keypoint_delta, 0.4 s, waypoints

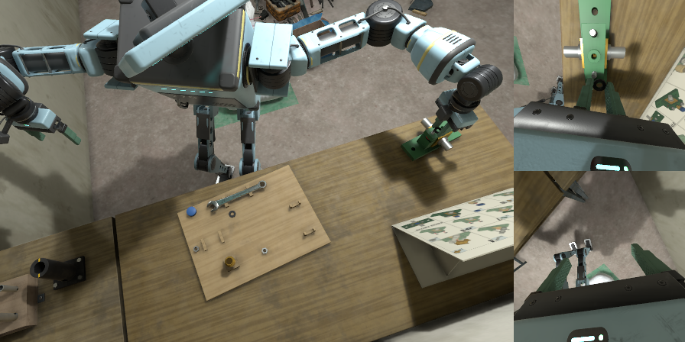R -648 726 461, 0 100 -1, -99 0 16, 110. L 503 839 509, 0 100 0, 24 0 -97, 23. Base. Camera 973, -7 91 42, 100 8 0

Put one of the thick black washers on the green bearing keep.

R501500499500499501500499501 L564508543507499508495500491 B500500500
